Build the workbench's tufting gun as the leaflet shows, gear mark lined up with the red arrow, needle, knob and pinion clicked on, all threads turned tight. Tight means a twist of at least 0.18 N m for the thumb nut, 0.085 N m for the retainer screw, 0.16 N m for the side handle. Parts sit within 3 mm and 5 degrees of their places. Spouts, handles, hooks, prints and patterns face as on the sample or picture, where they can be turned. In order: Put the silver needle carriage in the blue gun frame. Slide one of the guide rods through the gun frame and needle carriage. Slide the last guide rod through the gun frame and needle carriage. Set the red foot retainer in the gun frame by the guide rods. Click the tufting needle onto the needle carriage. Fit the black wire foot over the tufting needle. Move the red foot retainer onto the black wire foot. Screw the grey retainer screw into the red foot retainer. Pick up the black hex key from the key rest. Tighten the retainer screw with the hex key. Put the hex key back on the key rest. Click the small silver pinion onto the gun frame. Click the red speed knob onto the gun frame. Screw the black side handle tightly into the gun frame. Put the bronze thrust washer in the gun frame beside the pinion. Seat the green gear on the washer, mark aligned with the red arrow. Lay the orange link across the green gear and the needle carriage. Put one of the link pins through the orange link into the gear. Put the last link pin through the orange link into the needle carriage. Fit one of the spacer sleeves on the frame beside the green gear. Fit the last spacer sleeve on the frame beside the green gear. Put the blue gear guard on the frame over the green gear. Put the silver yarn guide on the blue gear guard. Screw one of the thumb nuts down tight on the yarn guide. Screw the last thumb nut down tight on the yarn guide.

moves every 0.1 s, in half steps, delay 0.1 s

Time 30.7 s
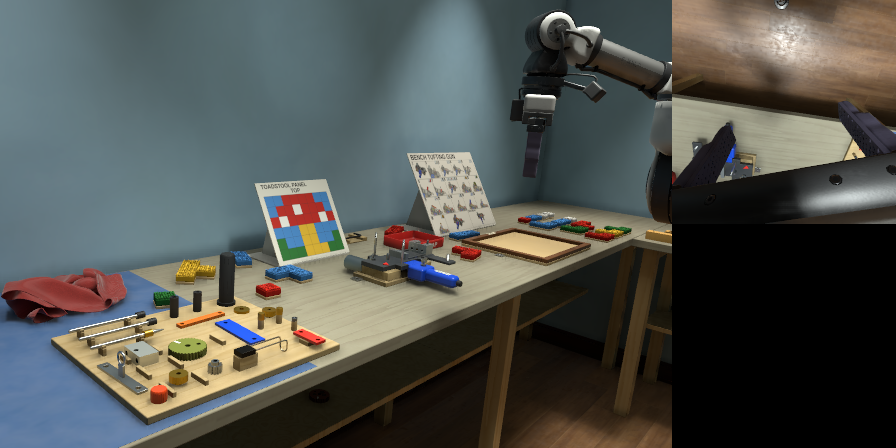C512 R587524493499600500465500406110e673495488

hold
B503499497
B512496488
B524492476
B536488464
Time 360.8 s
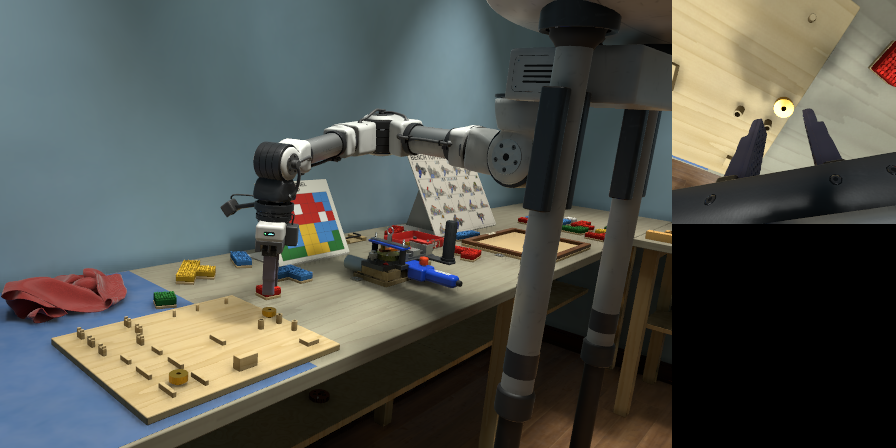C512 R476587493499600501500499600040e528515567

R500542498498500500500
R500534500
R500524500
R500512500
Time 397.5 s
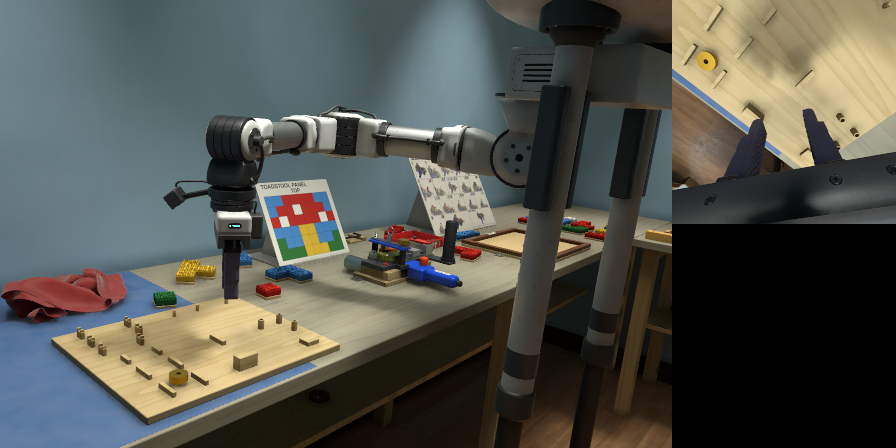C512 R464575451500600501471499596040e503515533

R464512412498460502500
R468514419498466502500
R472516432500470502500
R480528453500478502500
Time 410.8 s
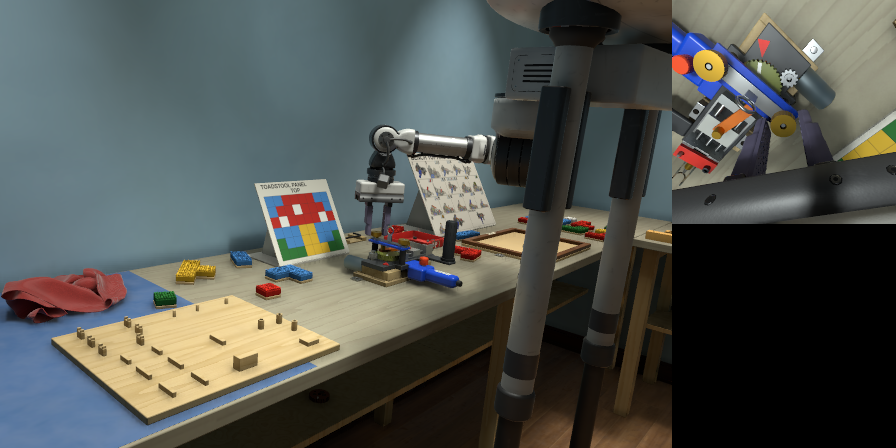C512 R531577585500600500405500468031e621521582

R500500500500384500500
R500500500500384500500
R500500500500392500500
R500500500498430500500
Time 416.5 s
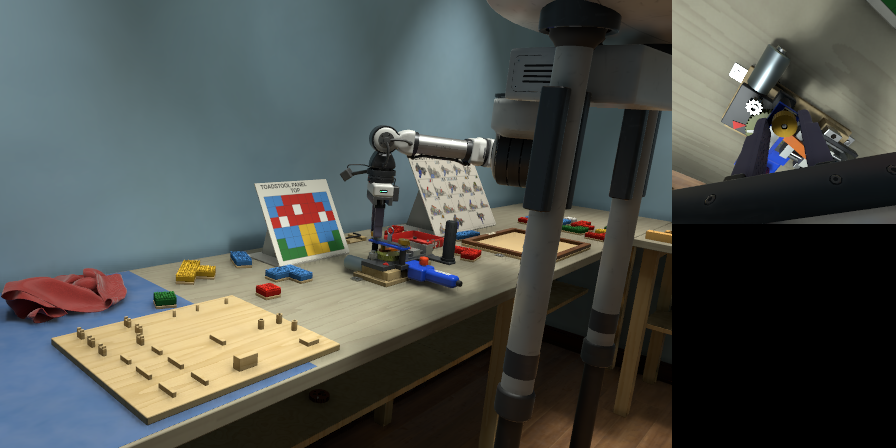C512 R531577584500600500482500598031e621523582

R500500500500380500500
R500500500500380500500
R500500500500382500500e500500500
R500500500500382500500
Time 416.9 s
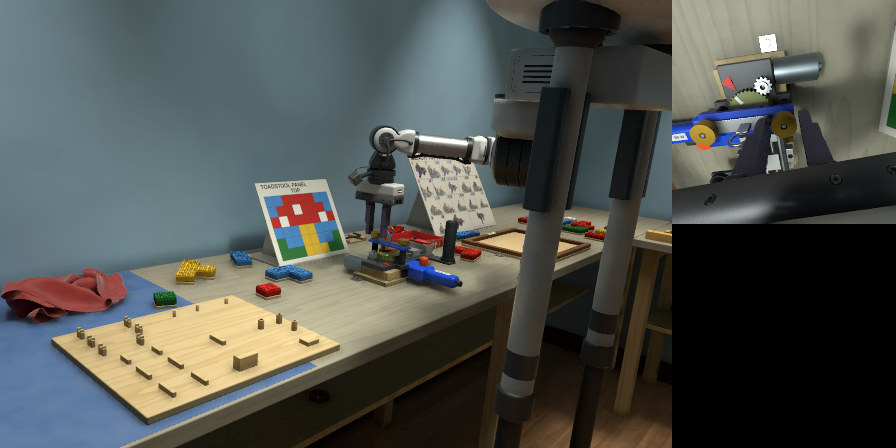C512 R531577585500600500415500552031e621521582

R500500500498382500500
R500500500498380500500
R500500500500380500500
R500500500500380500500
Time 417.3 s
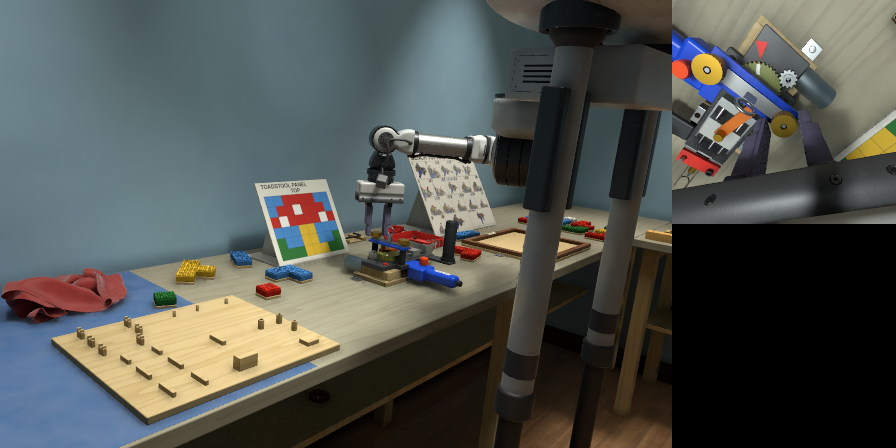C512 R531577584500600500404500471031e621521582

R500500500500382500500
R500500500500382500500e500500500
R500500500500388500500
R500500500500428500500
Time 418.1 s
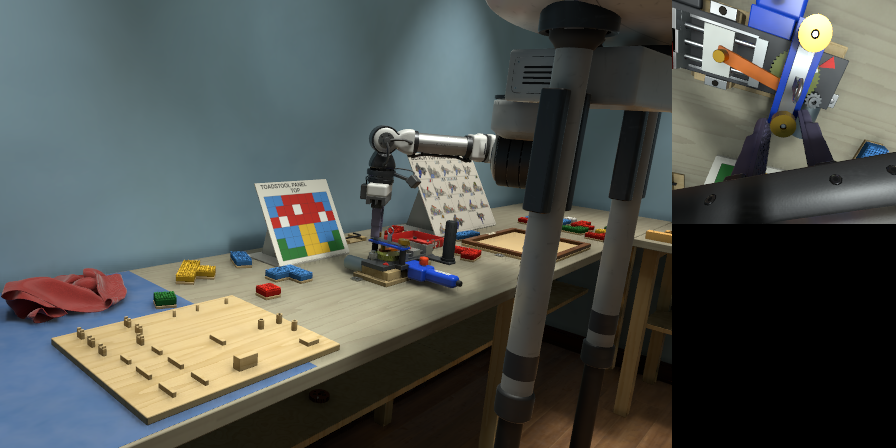C512 R531577584500600500478501402031e621519582

hold
hold
R500500500
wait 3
R500500500500546500500
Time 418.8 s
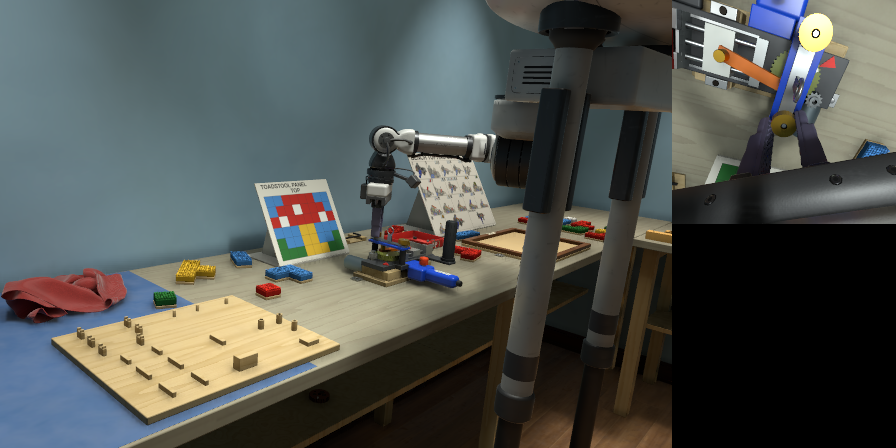C512 R531577585500600501478501402024e621519582

R500500500500594500500e500506500
R500500500500618500500
R500500500500618500500
R500500500500618500500e498510500
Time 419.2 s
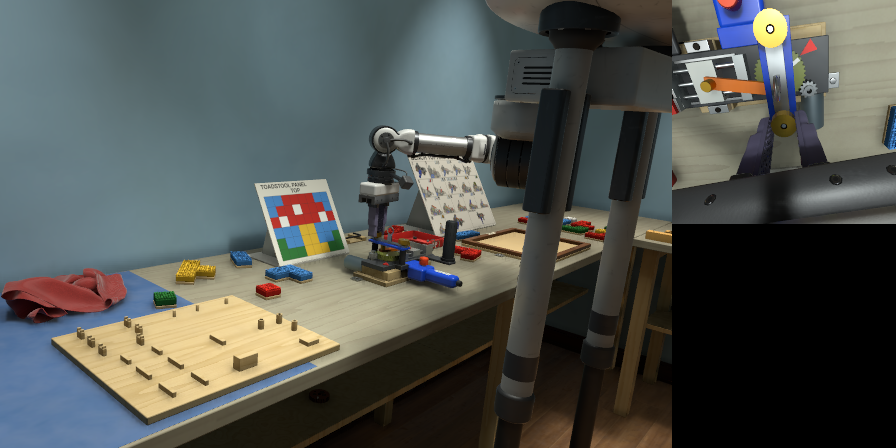C512 R531577585500600500432501426024e621520582

R500500500500620500500
R500500500500620500500
R500500500500620500500
R500500500500618500500e498506500
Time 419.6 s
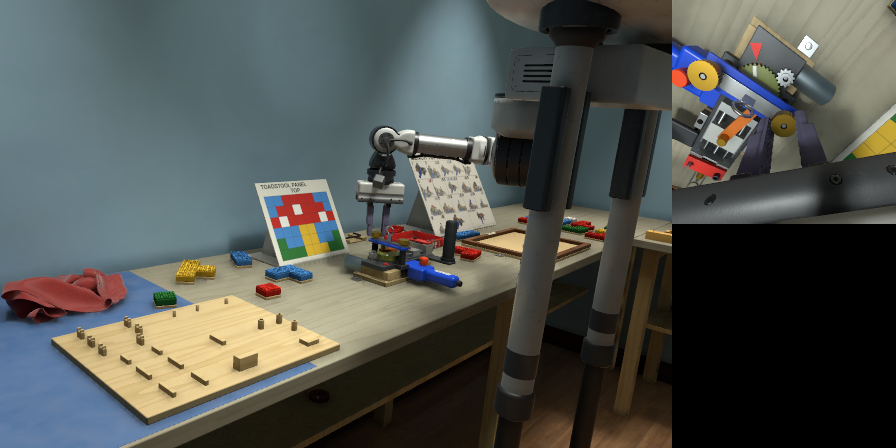C512 R531577585500600500400500501024e621521582

R500500500500618500500
R498500500500618498500
R498500500500620498500e496510501
R498500500500620498500
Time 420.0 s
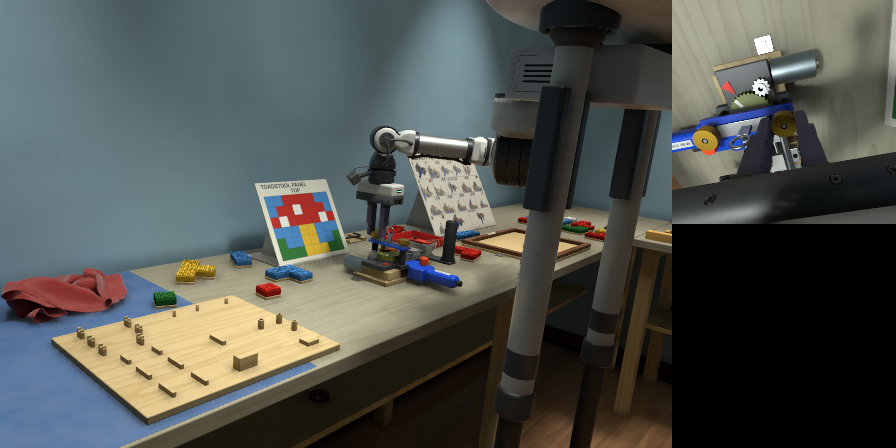C512 R531577585500600500433500575024e621522582

R498500500500620500500
R498500500502618500500
R498500500502618500500e498512500
R498500500502618500500
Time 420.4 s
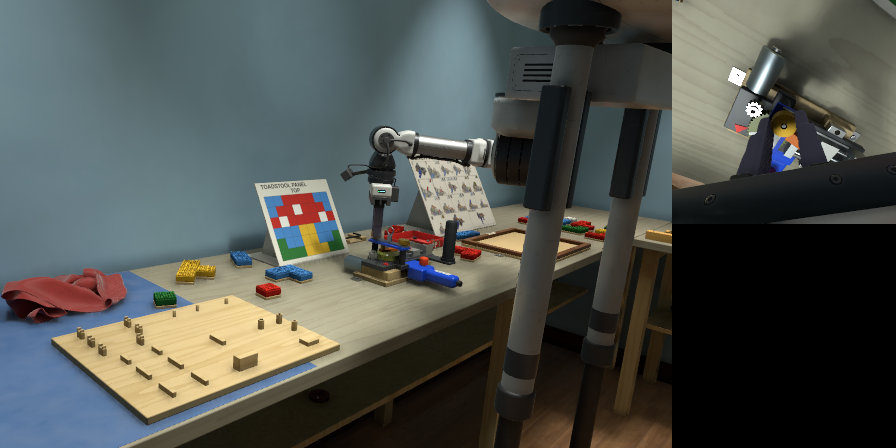C512 R531577585500600500511500599024e621524582

R498500500500620500500
R500500500502620500500
R500500500502620500500
R500500500500618498500e500512500
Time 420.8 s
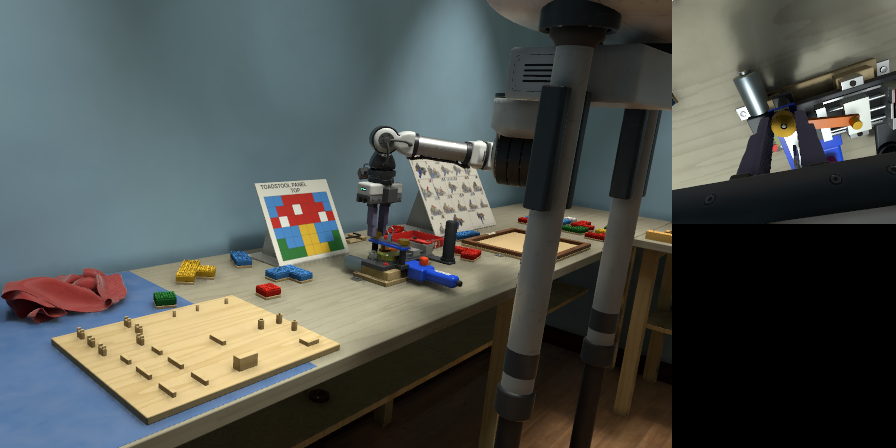C512 R531577585500600500581500558024e621526582

R500500500500618498500
R500500500500618498500
R500500500500620498500e498514500
R500500500500620498500
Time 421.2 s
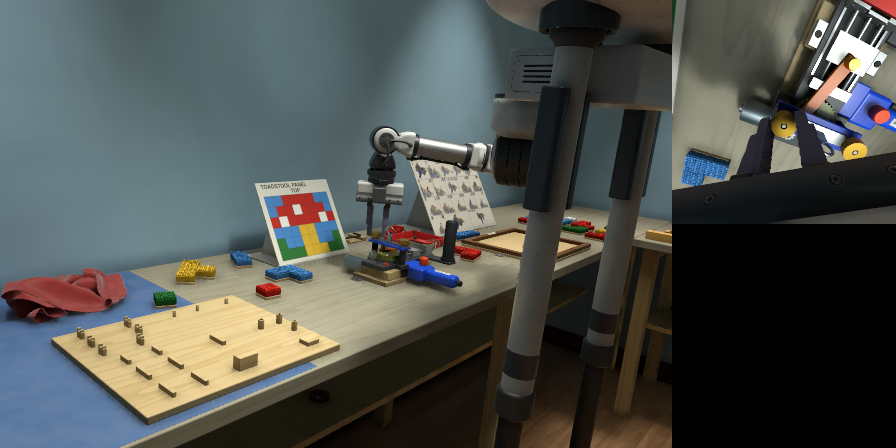C512 R531577584500600500598500479024e621527582

R500500500500612498510
R500500500500572498507
R500500500500530500500
hold
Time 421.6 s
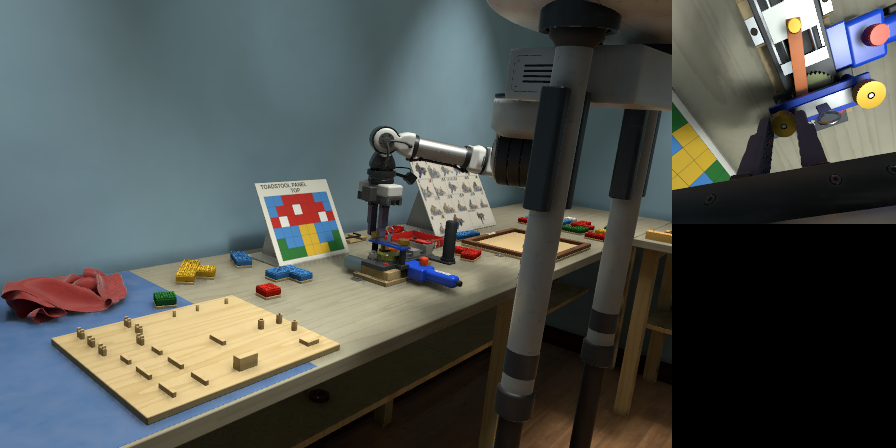C512 R531577585500600500560500420024e621530581

hold
hold
R500500500500492498500
R500500500500454500500
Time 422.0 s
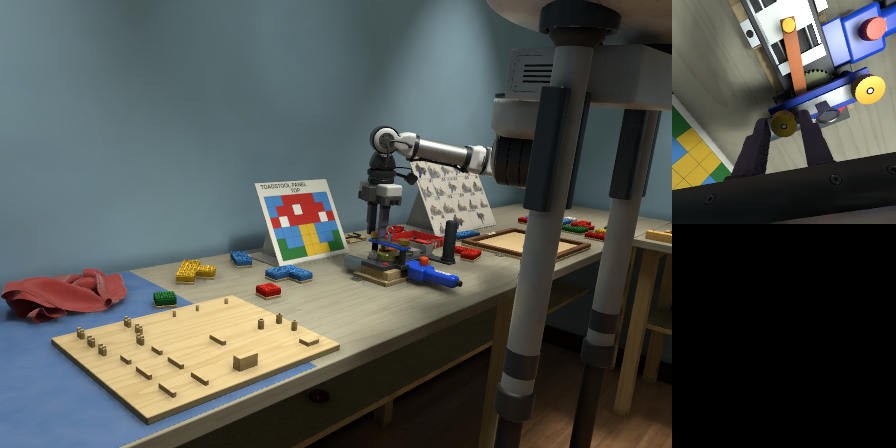C512 R531577585500600500557500418031e621530581

R500500500500410500500
R500500500500386500500
R500500500500382500500e502494500
R500502500498382500500
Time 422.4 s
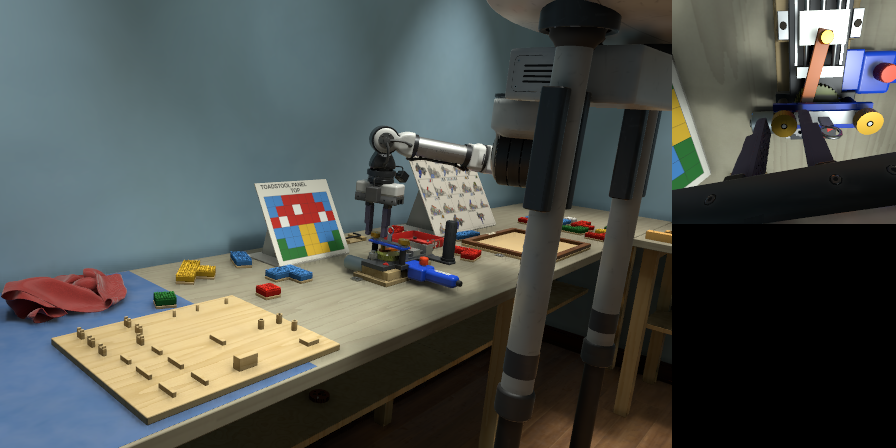C512 R531577585500600500590500457031e621528582

R500500500500380500500
R500500500500380500500
R500500500500380500500
R500500500498382500500e502498500
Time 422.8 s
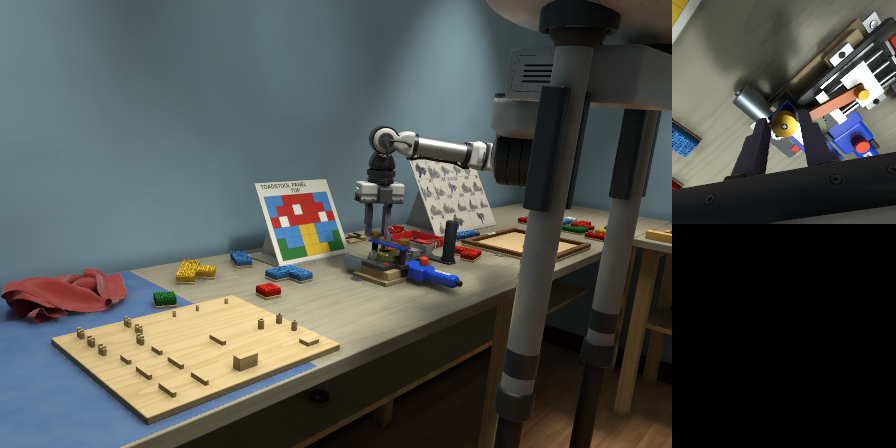C512 R531577585500600500592499539031e621526582

R500500500498382500500
R500500500500382502500
R500500500500380502500
R500500500500380500500
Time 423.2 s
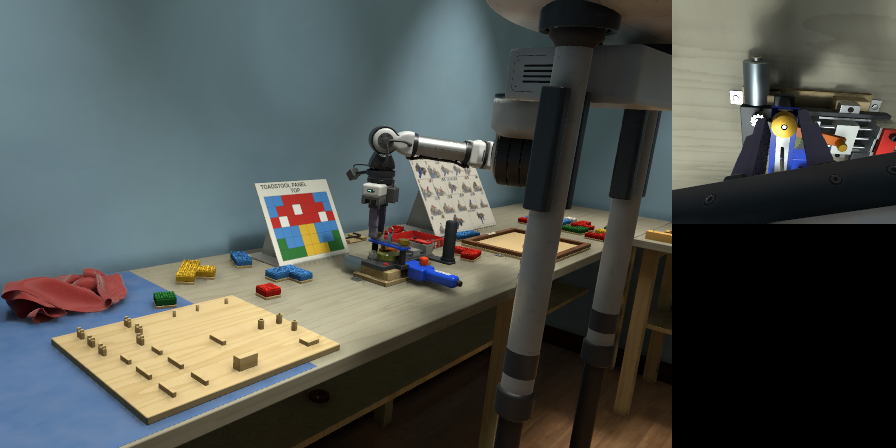C512 R531578585500600500533500594031e621525582

R500500500500382500500
R500500500500382500500
R500500500500382500500e500498500
R500500500498380500500
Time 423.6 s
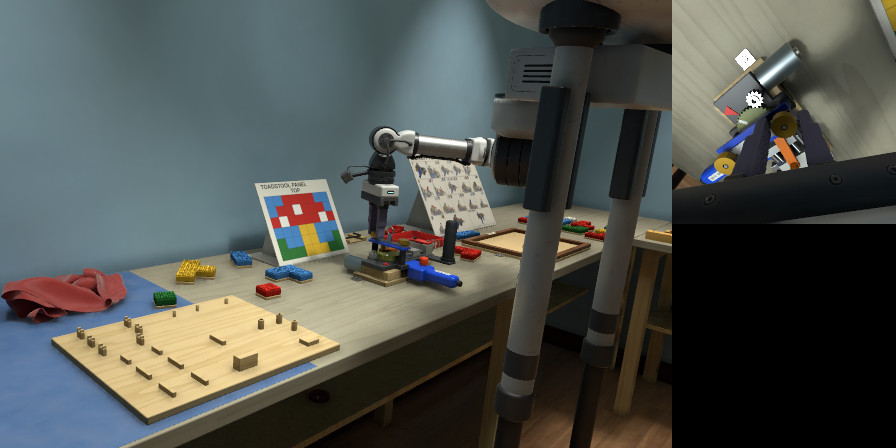C512 R531577585500600500452500588031e621522582

R500500500498380500500
R500500500500382500500
R500500500500382502500
R500500500500380500500e500498500
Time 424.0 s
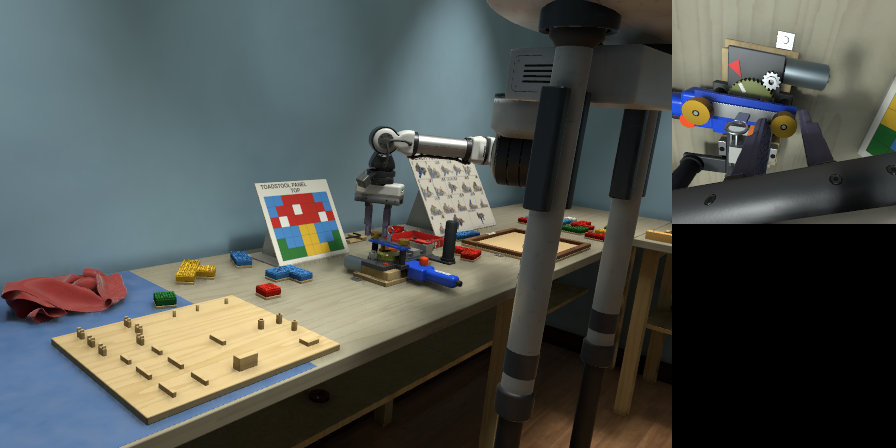C512 R531578585500600500403500523031e621521582

R500500500500380500500
R500500500500382500500
R500500500498382500500
R500500500498382500500
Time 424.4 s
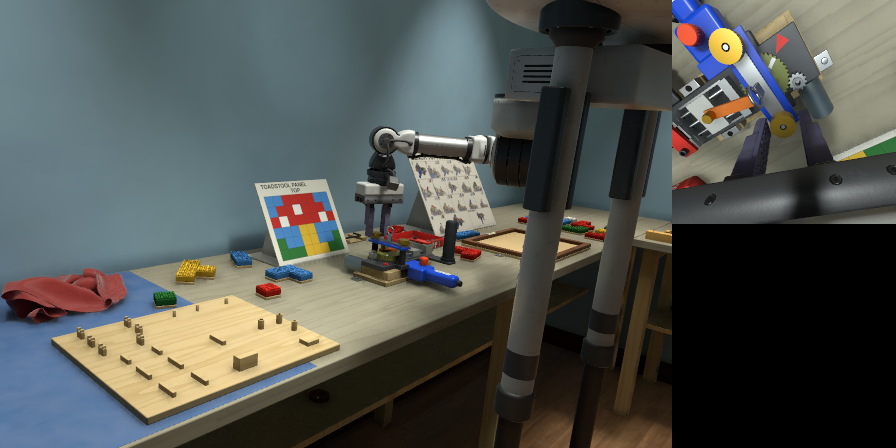C512 R531578585500600501418500443031e621520582

R500500500500388500500
R500500500500426500500e500504500
hold
hold
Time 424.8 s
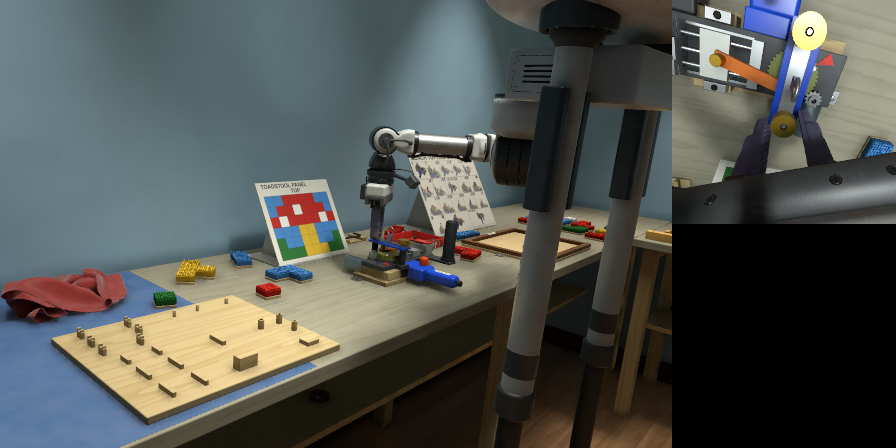C512 R531577584500600500476500403031e621519582

R500500500500500500469
hold
hold
hold
hold
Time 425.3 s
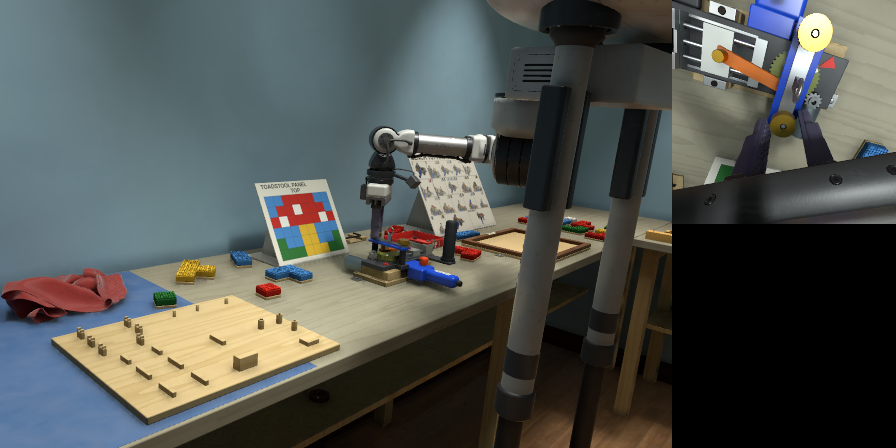C512 R531577584500600500478500402028e621520582

R500500500
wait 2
R500500500500544500500
R500500500500588500500
R500500500500610500500
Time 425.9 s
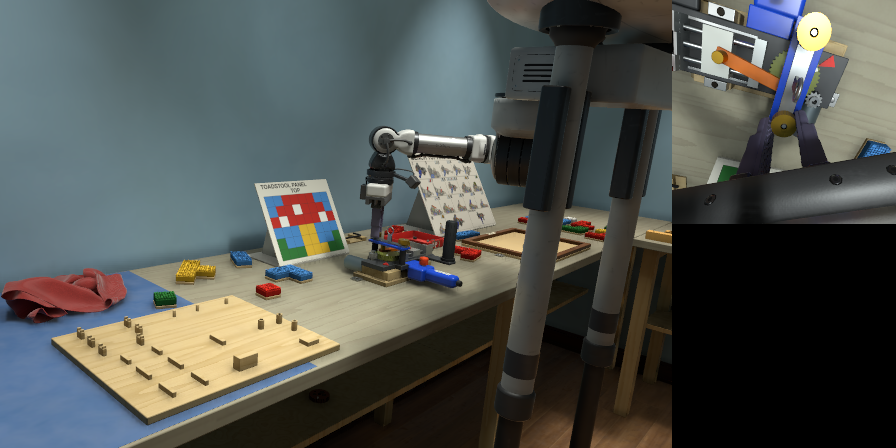C512 R531577585500600500468500405024e621520582

R500500500500610500500e498508500
R500500500500610500500
R500500500500610498500
R500500500500610498500
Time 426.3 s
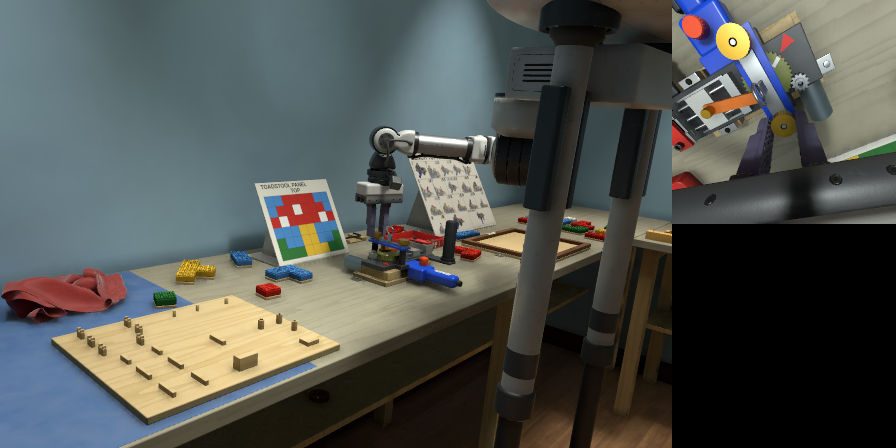C512 R531578585500600500411500454024e621521582

R500500500500610498500e496508501
R500500500502610498500
R500500500502610498500
R498500500500610500500
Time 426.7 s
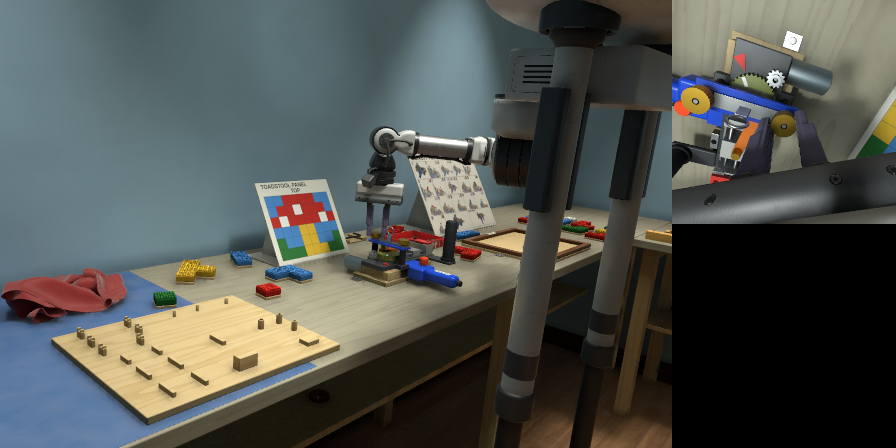C512 R531578585500600500404500529024e621522582

R498500500500612500500e500508500
R498500500500612500500
R498500500500610500500
R498500500500610500500e498512500
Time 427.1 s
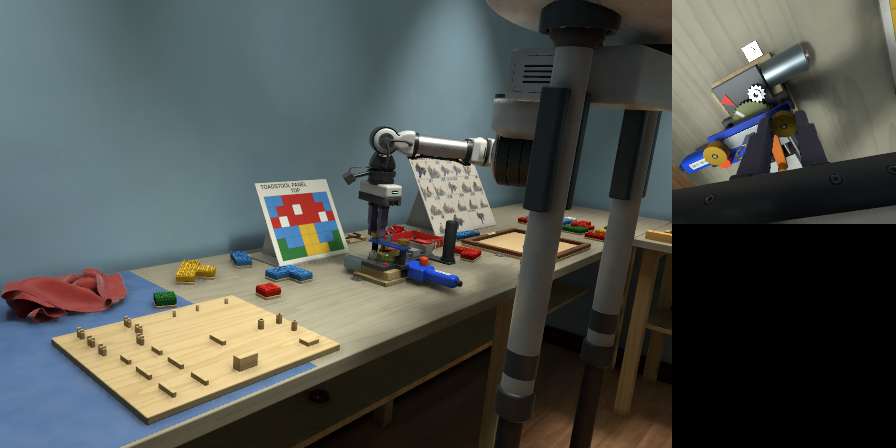C512 R531578585500600500453500588024e621523582

R498500500500610500500
R498500500500612500500
R500500500500612500500
R500500500500612500500e498510500
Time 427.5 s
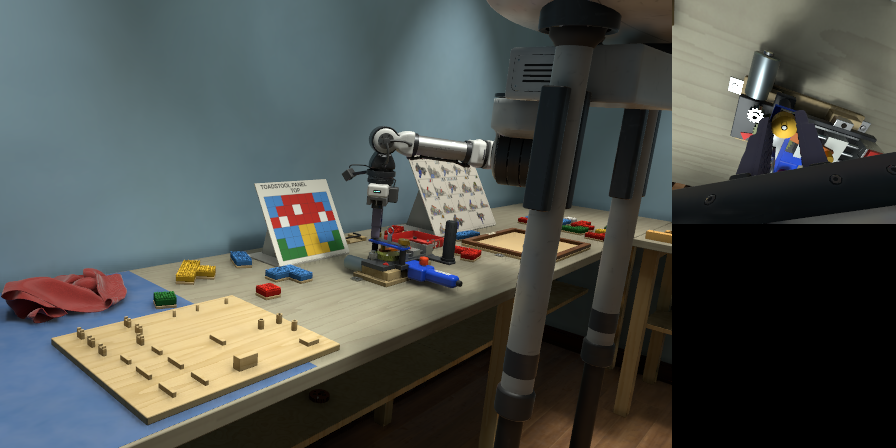C512 R530578585500600500527500596024e621524582

R500500498500614498500
R500502498500614498500
R500502500500612500500e496510499
R500502500500612500500
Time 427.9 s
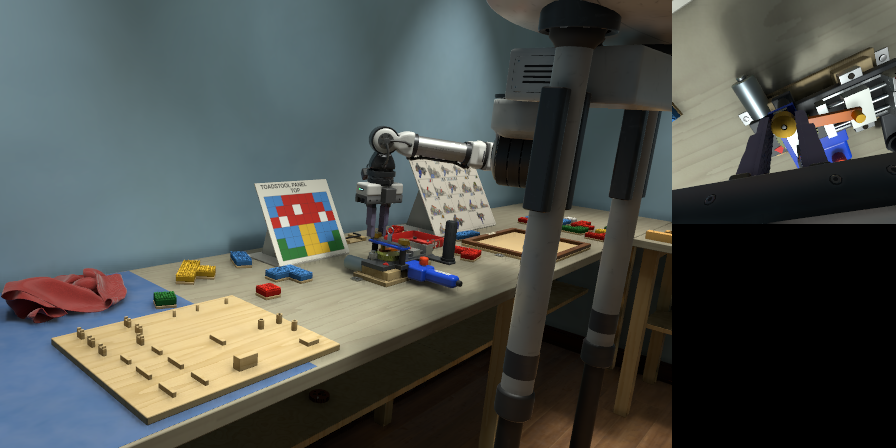C512 R531578585501600500587499549025e621525582

R500500500500614500500e500516498
R500500500500614500500
R500500500500606500500
R500500500500570500500
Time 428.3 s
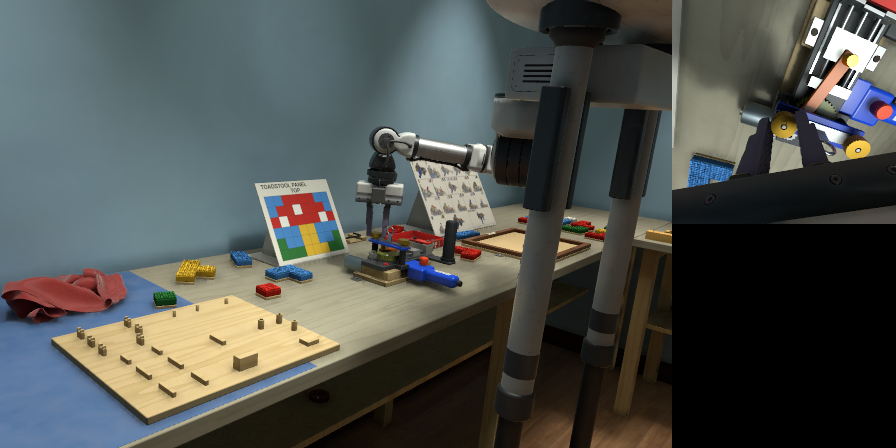C512 R531578585500600500597500474025e621528582

hold
R500500500500508498500
hold
hold
